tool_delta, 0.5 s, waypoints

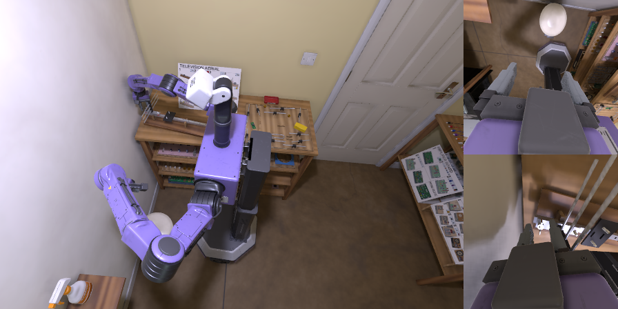R -495 1125 1092, 0 100 0, 98 0 21, 35. L -357 911 363, 0 100 0, 13 0 99, 94. Base. Camera 1233, 5 83 55, 100 -6 0

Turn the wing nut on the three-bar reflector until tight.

R500500499500500340500 L500500500 B500500500
